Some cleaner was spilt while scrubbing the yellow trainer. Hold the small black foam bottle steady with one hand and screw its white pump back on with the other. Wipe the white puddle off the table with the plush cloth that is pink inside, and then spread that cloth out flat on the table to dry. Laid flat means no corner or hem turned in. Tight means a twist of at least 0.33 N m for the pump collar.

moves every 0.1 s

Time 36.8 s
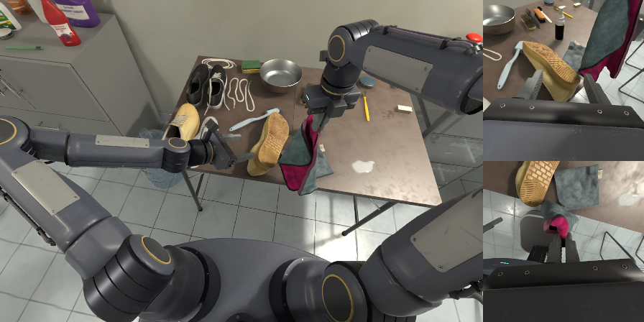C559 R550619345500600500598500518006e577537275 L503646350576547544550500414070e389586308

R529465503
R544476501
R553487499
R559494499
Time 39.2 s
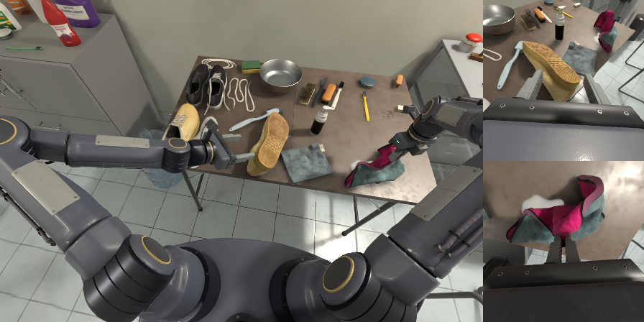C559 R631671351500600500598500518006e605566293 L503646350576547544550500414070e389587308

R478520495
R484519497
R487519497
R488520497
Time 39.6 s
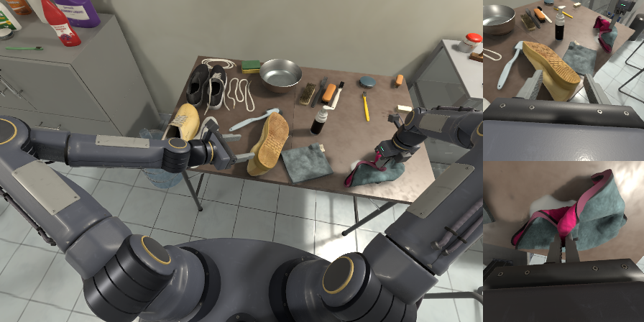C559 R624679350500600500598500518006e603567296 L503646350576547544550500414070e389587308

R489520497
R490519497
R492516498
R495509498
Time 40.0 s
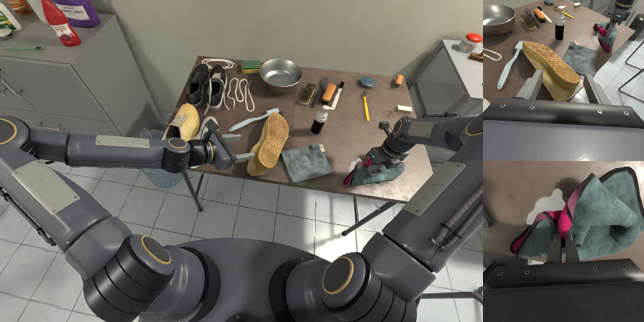C559 R621687349500600500598500518006e603570298 L503646350576547544550500414070e389587308

R498502499
hold
hold
R498500500
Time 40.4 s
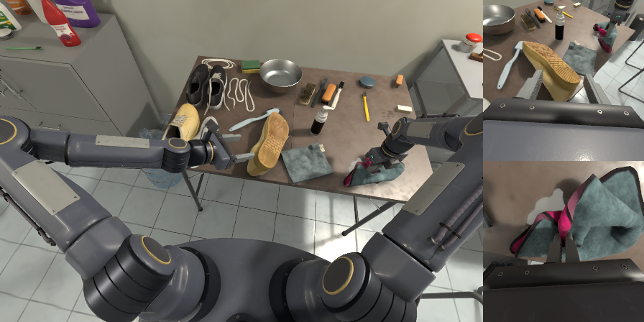C559 R621687349500600500598500517006e603570299 L503646350576547544550500414070e389587308

R490500501
R482501503
R477501512
R477500523
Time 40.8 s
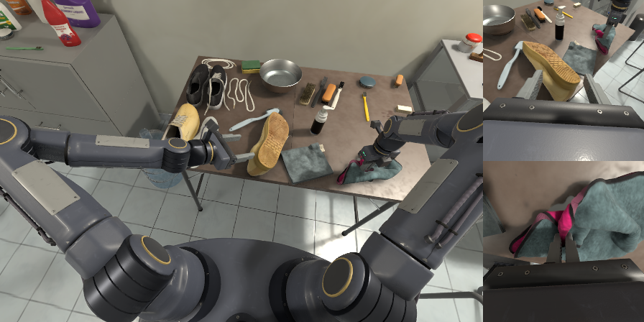C559 R614687353500600500598500517006e601570301 L503646350576547544550500414070e389587308

R485500534
R497501538
R514501526
R528500510
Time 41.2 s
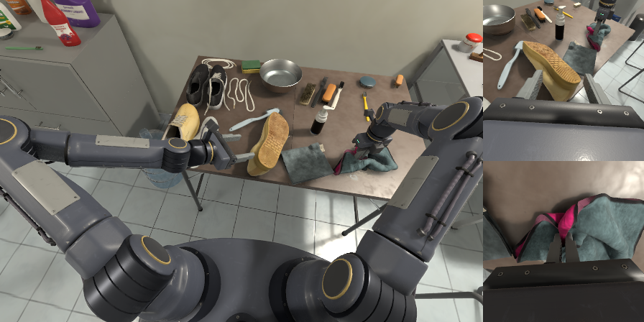C559 R615687365500600500598500518006e598577307 L503646350576547544550500414070e389587308

R534500492
R530501480
R519501470
R508500463
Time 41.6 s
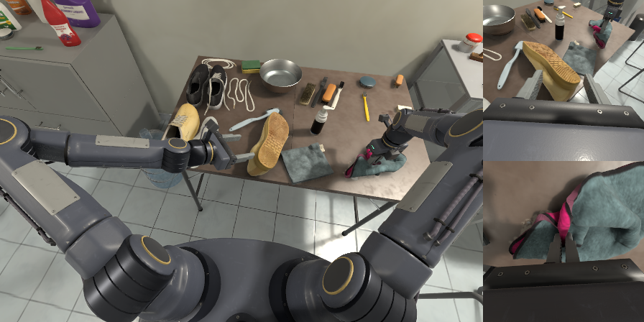C559 R625687357500600501598500518006e603577303 L503646350576547544550500414070e389587308

R493500464
R481501469
R471501480
R465501491
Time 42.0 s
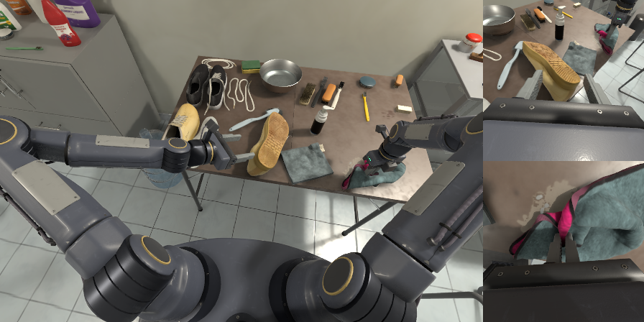C559 R618688347501600501598499517006e602569299 L503646350576547544550500414070e389587308

R465501506
R470501518
R481501528
R493501533
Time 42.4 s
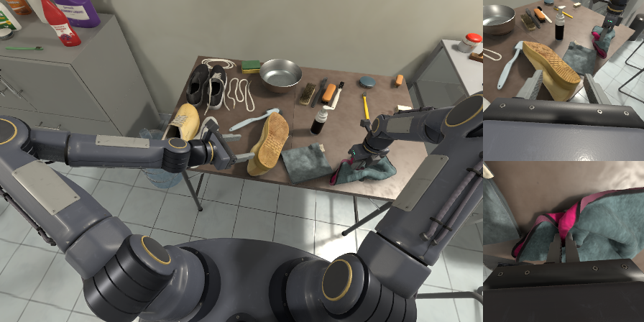C559 R607688355500600500598500517006e597569304 L503646350576547544550500414070e389587308

R506501534
R519501529
R530501518
R535501506
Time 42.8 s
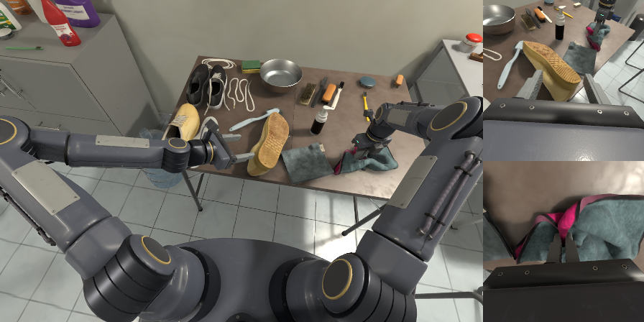C559 R613688365500600500598500518006e598577308 L503646350576547544550500414070e389587308

R535501491
R531501479
R520501469
R508501463
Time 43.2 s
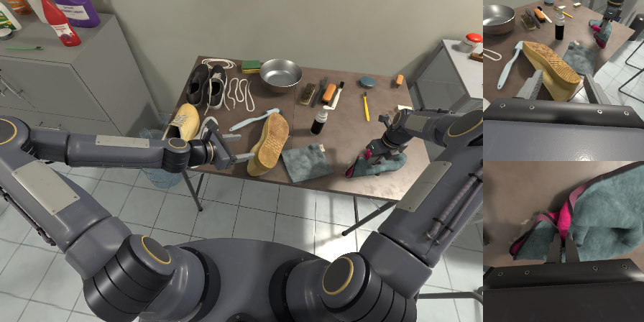C559 R625688357500600501598500518006e603577303 L503646350576547544550500414070e389587308

R493501463
R481501469
R472501483
R468501498
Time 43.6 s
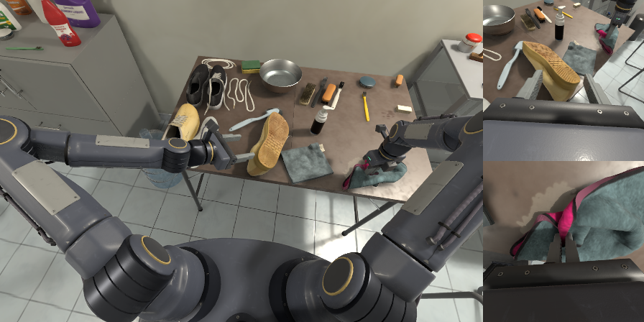C559 R617688348501600501598499517006e602569299 L503646350576547544550500414070e389587308

R476501513
R488501521
R502501520
R510501513
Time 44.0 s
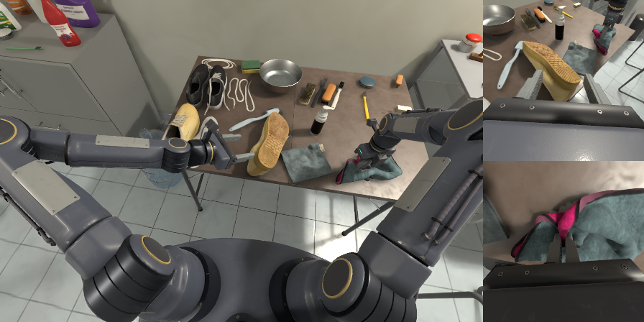C559 R614688355500600500598500518006e599571303 L503646350576547544550500414070e389587308

R511501506
hold
hold
hold
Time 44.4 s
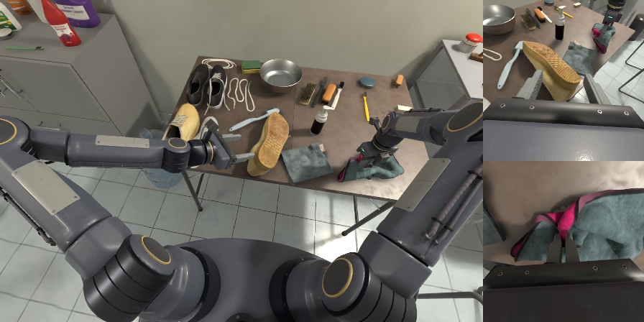C559 R616688356500600500598500518006e600573304 L503646350576547544550500414070e389587308

R502492499 L507500497500501500466
R503482499 L514500495
R505468500 L522500493
R505458500 L526500492
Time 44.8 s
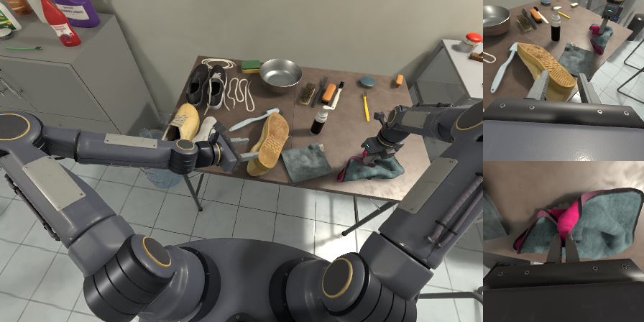C559 R617679356500600500598500518006e599569301 L510647348577547544550500413041e392588312

R503449500 L532500490501501500500
R500447498 L534500490
R496445496 L538500489500502500500
R492445494 L540500489
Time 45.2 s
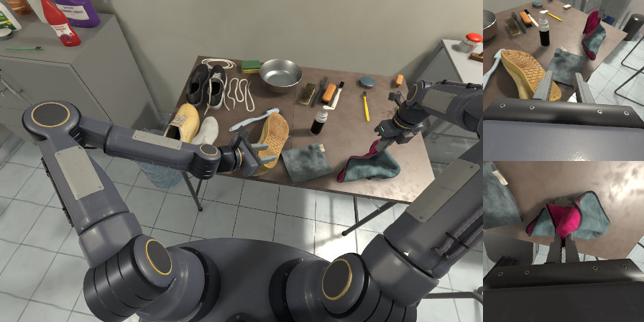C559 R616657355500600500598500517006e596558293 L524647344578547542548500412036e404592323

R487448492 L539500488500501500500
R483448492 L540501488500501500500
R478450490 L540501488500502500500
R476452488 L539500488
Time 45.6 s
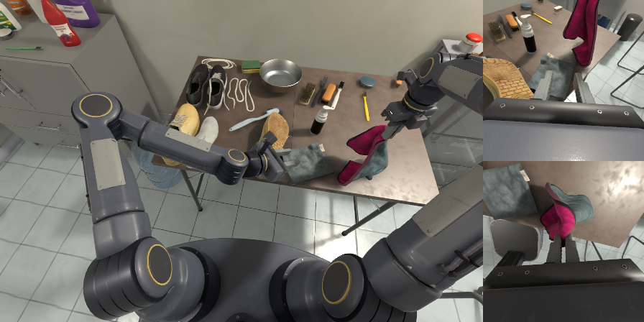C559 R609637352500600500598500518006e591547283 L541647339578547541546500411036e421596333

R476454488 L538500489500501500500
R478455489 L539500489500501500500
R484459492 L539500489
R490463495 L538500488500502500500
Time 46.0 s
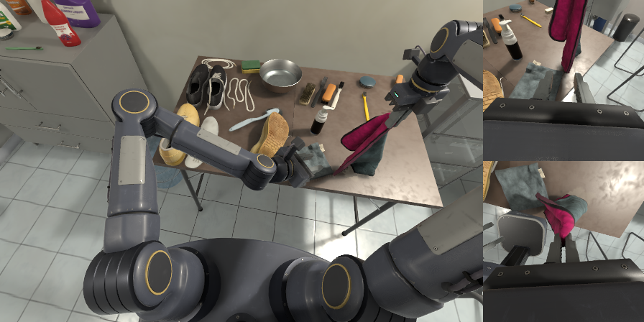C559 R601619348500600500598500518006e586540274 L558648335579547539545500411036e439598339

R494466497 L537500489
R496466498 L535500490
R498466499 L532500490501501499500
R499467499 L527500491
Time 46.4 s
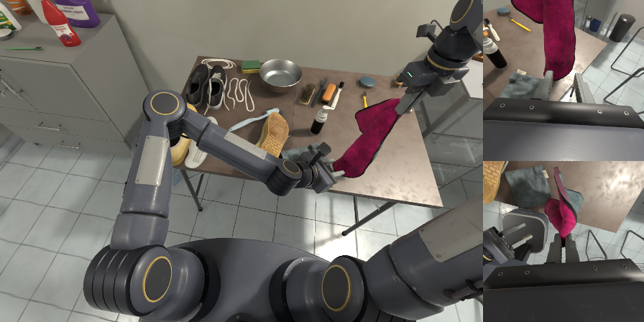C559 R600605348500600500598500517006e584538271 L572648331580547538543500410036e455600339

R499473499 L520499494500501500500
R499479499 L515499495
R499488499 L508499497
hold
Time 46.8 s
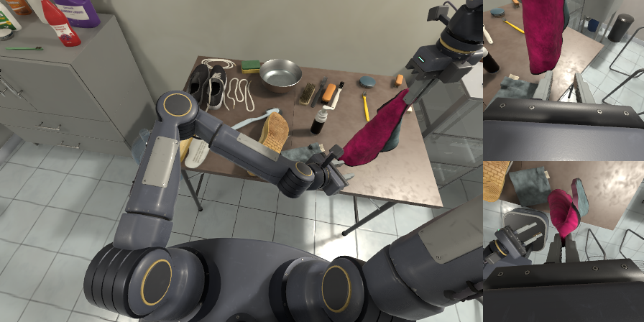C559 R600598348500600500598500518006e583538271 L578648329580547537542500409036e462600339

hold
hold
hold
hold
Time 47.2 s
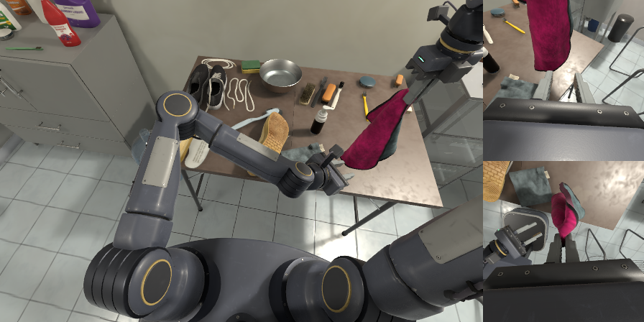C559 R600598348500600500598500518006e583538271 L578648329580547537542500409036e462600339

R498499499 L498499499
hold
hold
hold
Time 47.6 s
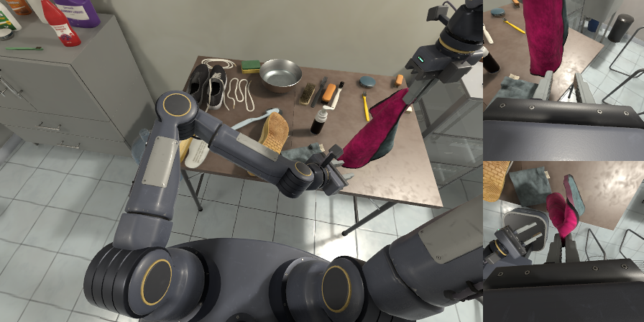C559 R600598348500600500598500518006e583538271 L577648329580547537542500409036e462600339

hold
hold
hold
hold
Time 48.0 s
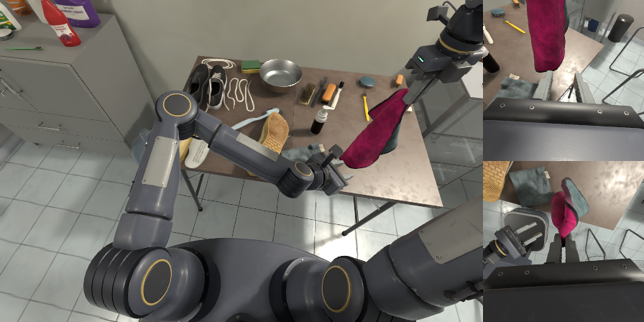C559 R600598348500600500598500518006e583538271 L577648329580547537542500409036e462600339

R498499499
hold
hold
R499499499500504500500
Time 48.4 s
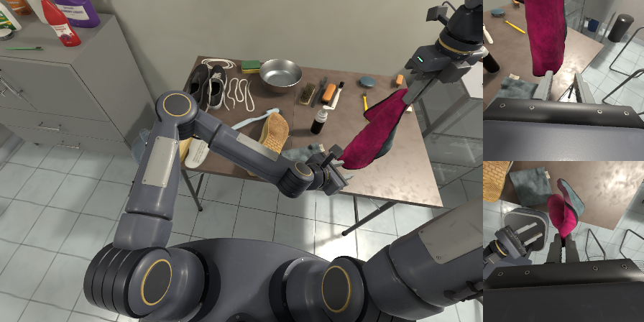C559 R600598348500600500599500517006e583538271 L577648329580547537542500409036e462600339

R499499499500511500500
R499499499500517500500
R499498499500523500500
R499498499500528499500
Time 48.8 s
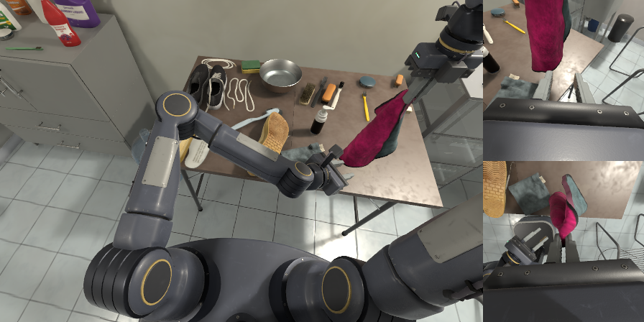C559 R600598348500600500600500491006e583538271 L577648329580547537542500409036e462600339

R499499499500532499500
R499499499500535500500
R499499499501538500500
R499499499501541500500
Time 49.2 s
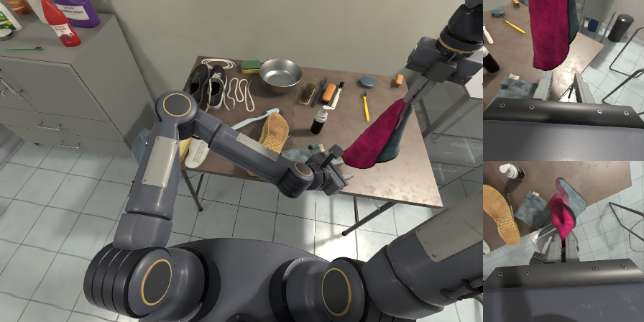C559 R600598348500600500583500444005e582537271 L577648329580547537542500409036e462600339

R498499499500542500500
R499499498500544500500
R499499499500545500500
R499499499500546500500
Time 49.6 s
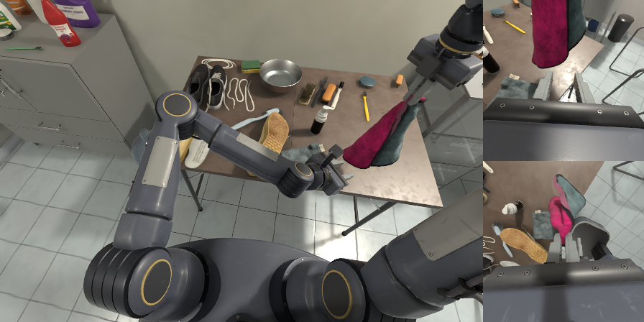C559 R600598348500600500542500409005e580537272 L577648329580547537542500409036e462600339

R499499499500546500500
R499499499500545500500
R498498499500544500500
R499498499500543499500
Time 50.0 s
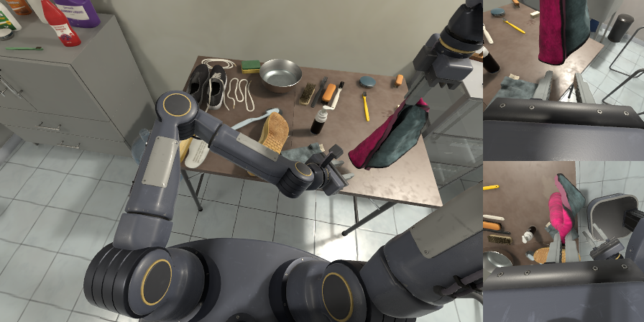C559 R600598348500600500472500404005e578536272 L577648329580547537542500409036e462600339

R499499499500541499500
R499499499500540500500
R498499499500537500500
R499499499500534500500
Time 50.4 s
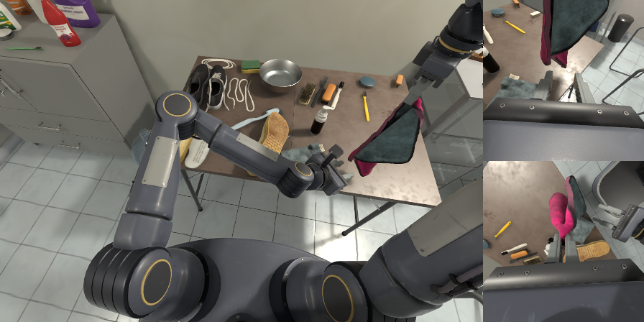C559 R600598348500600500427500432005e577536273 L577648329580547537542500409036e462600339

R499499499500530500500
R499499499500526500500
R499499498500521499500
R499499498500514499500
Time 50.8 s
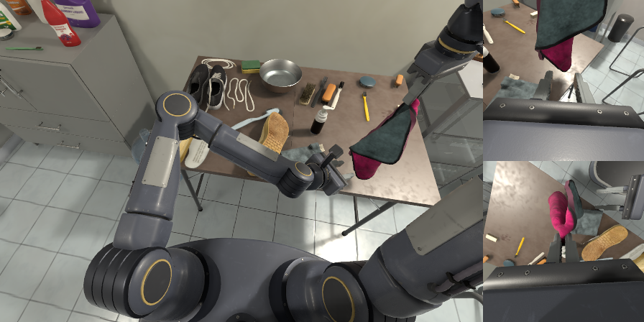C559 R600598348500600499408500460005e576536273 L577648329580547537542500409036e462600339

R499498499
hold
hold
hold
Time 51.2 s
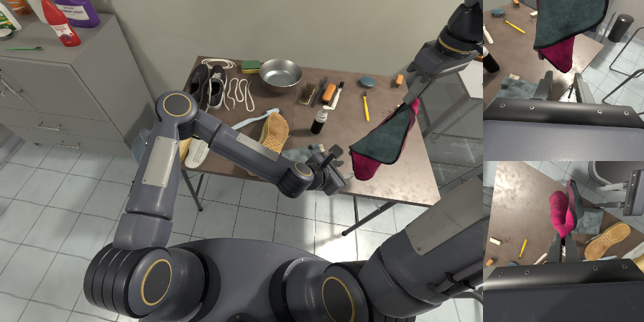C559 R600598348500600499407500462005e575536273 L577648329580547537542500409036e462600339

hold
hold
hold
hold
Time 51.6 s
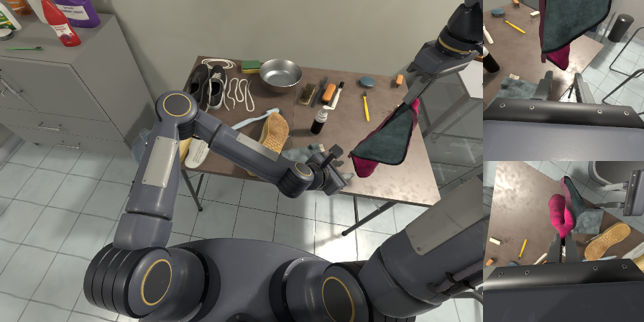C559 R600598348500600499407500462005e575536273 L577648329580547537542500409036e462600339

hold
hold
hold
hold
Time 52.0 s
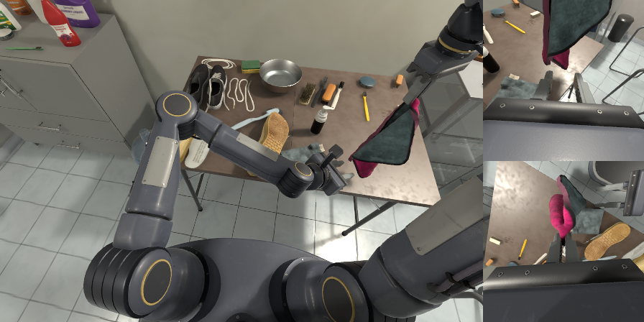C559 R600598348500600499407500462005e575536273 L577648329580547537542500409036e462600339

hold
hold
hold
hold
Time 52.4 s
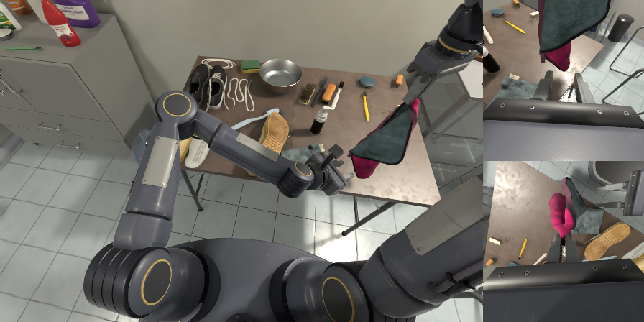C559 R600598348500600499407500462005e575536273 L577648329580547537542500409036e462600339

hold
hold
hold
hold
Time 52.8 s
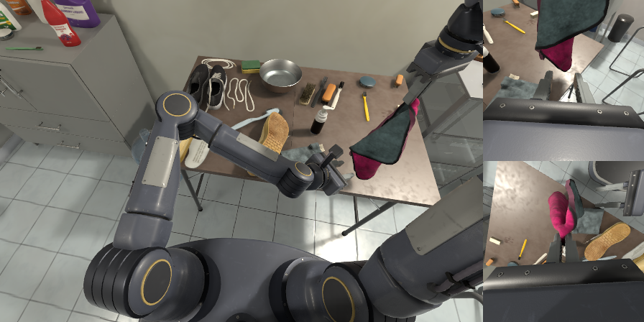C559 R600598348500600499407500462005e575536273 L577648329580547537542500409036e462600339

hold
hold
hold
hold
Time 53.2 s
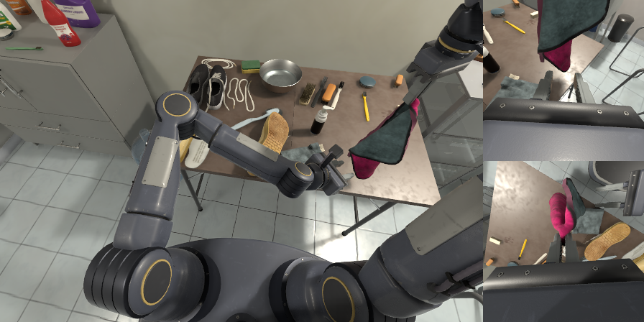C559 R600598348500600499407500462005e575536273 L577648329580547537542500409036e462600339

hold
hold
hold
hold
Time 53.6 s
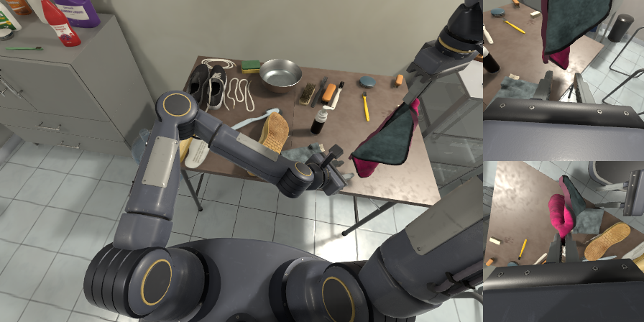C559 R600598348500600499407500462005e575536273 L577648329580547537542500409036e462600339

hold
hold
hold
hold
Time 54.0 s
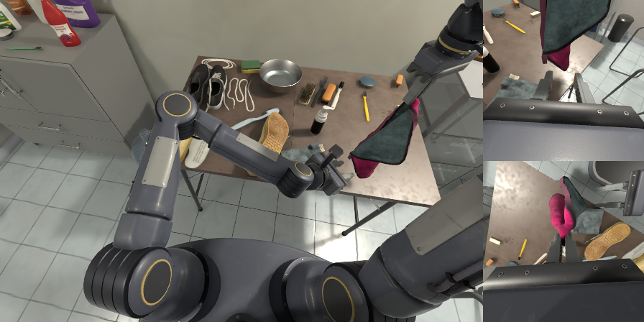C559 R600598348500600499407500462005e575536273 L577648329580547537542500409036e462600339

hold
hold
hold
hold
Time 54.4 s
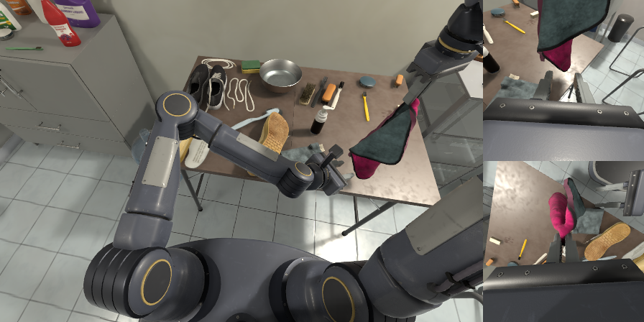C559 R600598348500600499407500462005e575536273 L577648329580547537542500409036e462600339

hold
hold
hold
L501504505500497500496
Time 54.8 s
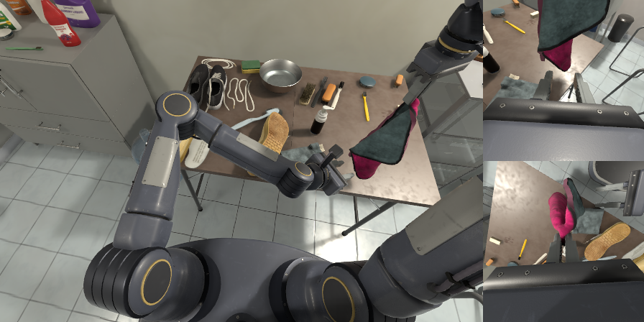C559 R600598348500600499407500462005e575536273 L577648329580547538543500410036e462600339

L503510512500494500500
L507518520500490500500
L510524527500486500500
L511526529501485500496
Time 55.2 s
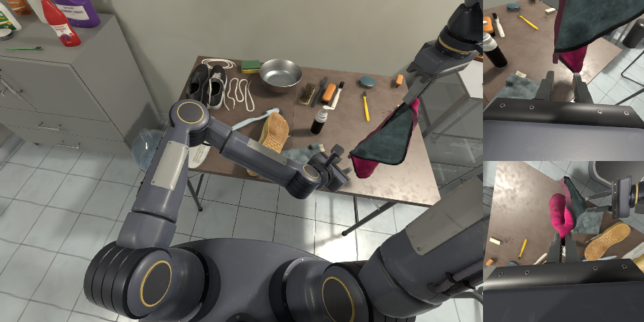C559 R600598348500600499407500462005e575536273 L581657339573548550556500417027e468606338

L510525528501485499500
L508519522500488499500
L505513515500492500500
L502505507
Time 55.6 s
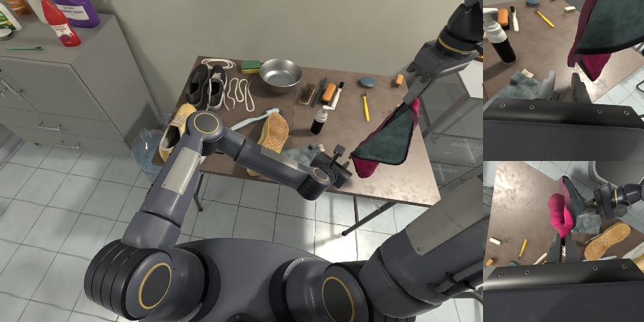C559 R600598348500600499407500462005e575536273 L584664347565547560568500427027e475614336

hold
hold
hold
hold
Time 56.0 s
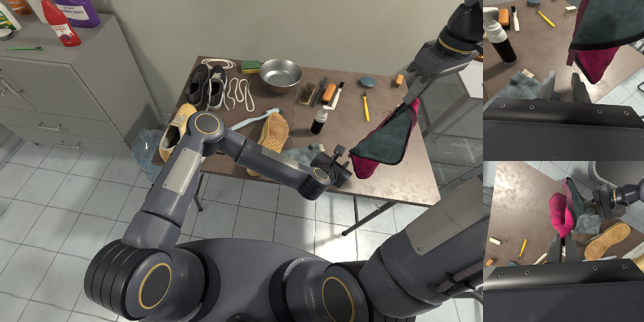C559 R600598348500600499407500462005e575536273 L585664348565547560568500427027e476614336

hold
hold
hold
hold
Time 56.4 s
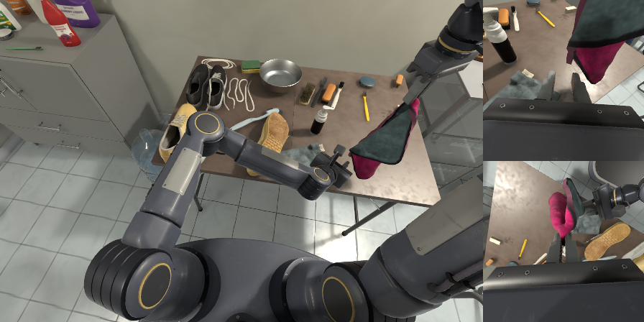C559 R600598348500600499407500462005e575536273 L585664348565547560568500427027e476614336

hold
hold
hold
hold
